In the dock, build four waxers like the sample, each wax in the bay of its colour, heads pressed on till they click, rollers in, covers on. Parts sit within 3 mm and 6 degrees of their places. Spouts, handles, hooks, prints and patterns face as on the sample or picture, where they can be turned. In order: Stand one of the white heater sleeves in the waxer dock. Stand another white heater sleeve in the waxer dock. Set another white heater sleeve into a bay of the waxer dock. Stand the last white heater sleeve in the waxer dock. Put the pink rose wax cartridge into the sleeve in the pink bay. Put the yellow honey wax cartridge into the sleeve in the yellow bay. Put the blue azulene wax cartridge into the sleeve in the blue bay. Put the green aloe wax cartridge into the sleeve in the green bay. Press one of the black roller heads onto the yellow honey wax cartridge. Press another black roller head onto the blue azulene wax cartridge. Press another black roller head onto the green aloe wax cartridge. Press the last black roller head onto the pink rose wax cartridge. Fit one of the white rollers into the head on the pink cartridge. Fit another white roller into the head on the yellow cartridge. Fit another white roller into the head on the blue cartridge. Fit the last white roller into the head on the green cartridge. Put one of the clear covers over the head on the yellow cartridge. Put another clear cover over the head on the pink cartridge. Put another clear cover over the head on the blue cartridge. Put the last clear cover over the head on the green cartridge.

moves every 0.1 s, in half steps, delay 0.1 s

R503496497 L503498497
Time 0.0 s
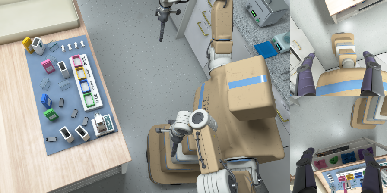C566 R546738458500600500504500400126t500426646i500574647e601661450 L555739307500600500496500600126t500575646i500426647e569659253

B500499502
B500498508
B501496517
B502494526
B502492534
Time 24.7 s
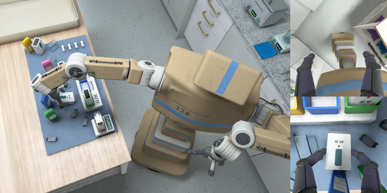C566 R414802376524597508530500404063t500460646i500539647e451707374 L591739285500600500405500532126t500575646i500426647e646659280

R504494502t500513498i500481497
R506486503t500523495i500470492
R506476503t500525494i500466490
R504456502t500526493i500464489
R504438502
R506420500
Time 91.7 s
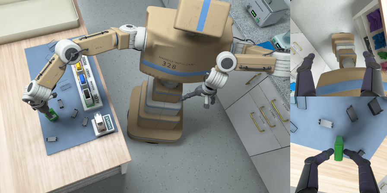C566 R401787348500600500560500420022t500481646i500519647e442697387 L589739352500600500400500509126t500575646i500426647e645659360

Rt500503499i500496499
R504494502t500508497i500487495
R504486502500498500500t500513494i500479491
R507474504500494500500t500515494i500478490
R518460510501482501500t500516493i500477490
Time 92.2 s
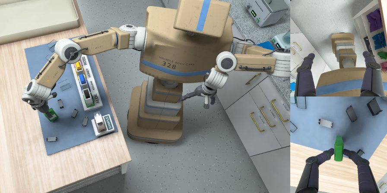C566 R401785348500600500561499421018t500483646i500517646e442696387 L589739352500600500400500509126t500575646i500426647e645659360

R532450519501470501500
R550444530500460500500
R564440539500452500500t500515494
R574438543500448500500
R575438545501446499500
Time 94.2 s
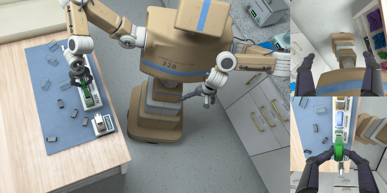C566 R449751374500600499593500536017t500483646i500517646e448666428 L589739353500600500400500509126t500575646i500426647e644659360

hold
hold
R503504500503500500500
R503512500
R501516499503500500500
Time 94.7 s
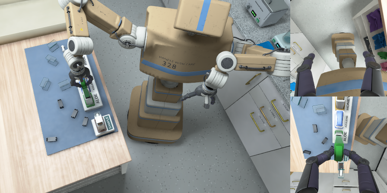C566 R450753374500600501593500536017t500483646i500517646e447667427 L589739353500600500400500509126t500575646i500426647e644659360

R503518500
R504526502
R503536503
R503552503
R503564503
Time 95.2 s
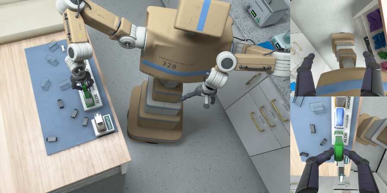C566 R450762374500600501593499536017t500483646i500517646e444671423 L589739353500600500400500509126t500575646i500426647e644659360

R503564503
R503554503
R503536503
R503524503
R501512501
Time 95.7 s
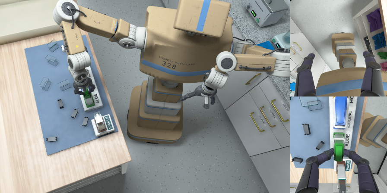C566 R450775374500600501593499536017t500483646i500517646e439678420 L589739353500600500400500509126t500575646i500426647e645659360

R501506501
R501500501
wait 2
Rt500508497i500488496
R503498503t500501500i500499500
Rt500498500i500502500
Rt500496500i500504500
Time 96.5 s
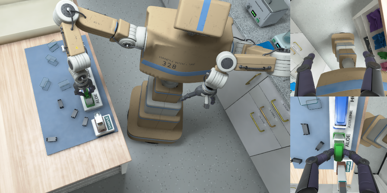C566 R449777374500600501593499536020t500481646i500518646e439680419 L589739353500600500400500509126t500575646i500426647e644659360

R503496503t500494500i500506500
R503494503t500498500i500503501
R503484503t500495500i500508501
R503472503i500505500
R499458501i500503500
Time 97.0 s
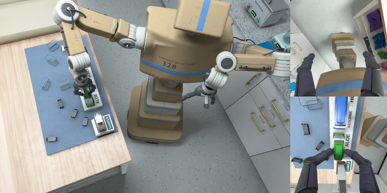C566 R450775374500600501593499536034t500475646i500525647e439678420 L589739353500600500400500509126t500575646i500426647e644659360

R493452498
R476462492500498500500
R459478486
R447494484
R443506483
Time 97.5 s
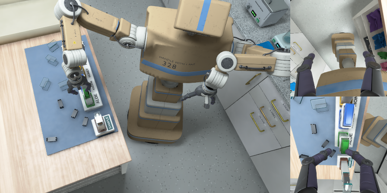C566 R441767371501600501593499537036t500473646i500526647e441675420 L589739353500600500400500509126t500575646i500426647e644659360

R441518487499498501500
R439528491
R436538497499498501500
R438548498499498501500
R432562503
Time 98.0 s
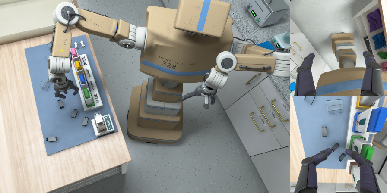C566 R425776368501600501592499538036t500473646i500526647e438681415 L589739353500600500400500509126t500575646i500426647e645659360

R429572506499498501500
R438570507497498503500
R450564505497498503500
R466554505
R480544505500498503500
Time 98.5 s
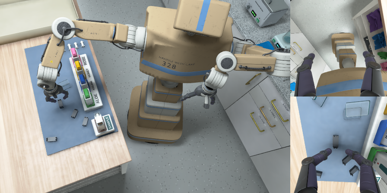C566 R410793369501600500592499540036t500473646i500526647e435691410 L589739353500600500400500509126t500575646i500426647e645659360

R490530504
R497518503
R501510501
R504504502
R504500502
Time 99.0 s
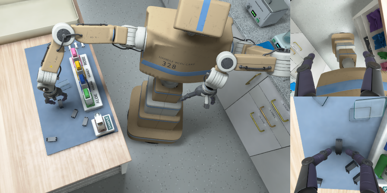C566 R408800370500600501591500541036t500473646i500526647e434696407 L589739353500600500400500509126t500575646i500426647e645659360

hold
R503496503
hold
R503498503
R503506503
R503518503i500499500
R503530503499502499500t500505499i500492498
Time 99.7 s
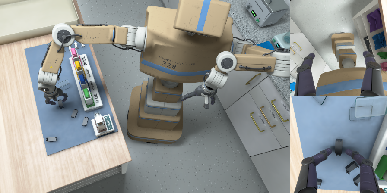C566 R408803370500600501591500541036t500473646i500526647e434697406 L589739353500600500400500509126t500575646i500426647e645659360

R503536500t500505500i500495500
R503528503t500505500i500495500
R503516503t500504501i500497501
R503506503499500501500t500505500i500495500
Rt500505500i500495500
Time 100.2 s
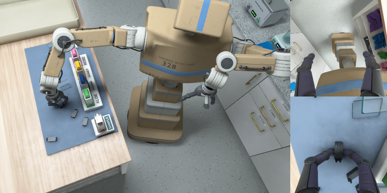C566 R408809369500600500592500540023t500480646i500519647e434701404 L590739353500600500400500509126t500575646i500426647e645659360

Rt500506500i500494500
Rt500502499i500498499
R503498503t500510496i500485494
R503490503t500518492i500473488
R503476506t500523489i500467483
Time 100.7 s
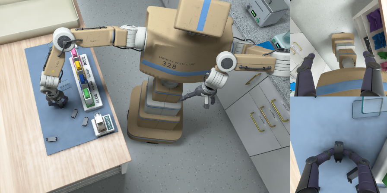C566 R408809369500600500592500540018t500483646i500517646e434701404 L589739352500600500400500509126t500575646i500426647e644659360

R504456519
R509442533
R514436550e501452551
R516434564501502501500e510436551
R516430573e515434560
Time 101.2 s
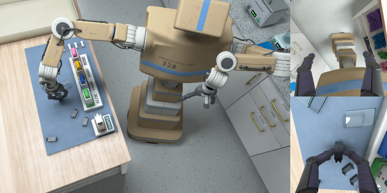C566 R410796378499600499592501539017t500483646i500516646e434691417 L589739353500600500400500509126t500575646i500426647e645659360

R517428580501502499500
R516430578
R516434576501502499500
R516440564
R515448557
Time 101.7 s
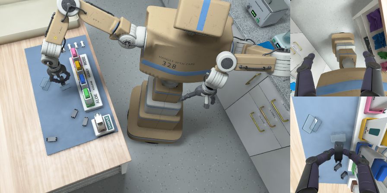C566 R414779397500600499593501538017t500483646i500516646e443674433 L589739353500600500400500509126t500575646i500426647e645659360

R518456549500502500500
R521460546
R531462548
R540466548501500499500
R547472544e534482542
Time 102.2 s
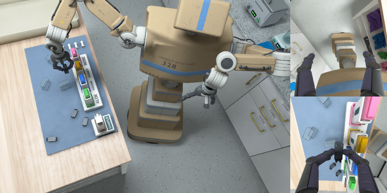C566 R421770409499600499593501537017t500483646i500516646e453665443 L589739353500600500400500509126t500575646i500426647e644659360

R551478540501502499500e528498553
R549486531e519512556
R543492525e513516549
R532494517e506514533
R521496511e501512521
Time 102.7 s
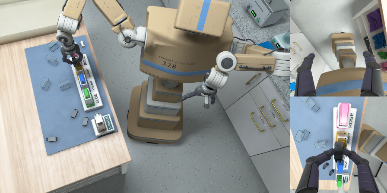C566 R432767417500600500593500536017t500483646i500516646e458666456 L589739353500600500400500509126t500575646i500426647e644659360

R513498505e495514513
R506502503e491516508
R503502503e493510504
hold
hold
